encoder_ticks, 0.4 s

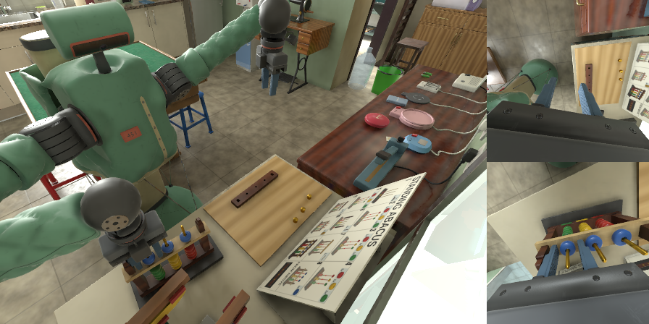R joints 109 67 -94 129 -76 96 -98, 568 -298 147, 0 0 -100, 32 95 0, 37. L joints 141 61 -110 126 124 -97 122, 527 280 312, 0 0 -100, 86 -51 0, 44. Torso joints 450. Camera 876 -355 675, -41 58 -70, 81 58 0
3289,2806,983,3521,1186,3137,936,37,3656,2747,795,3477,3454,940,3433,44,450

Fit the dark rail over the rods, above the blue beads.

3321,2791,1023,3495,1239,3185,938,37,3656,2747,795,3477,3454,940,3433,44,450
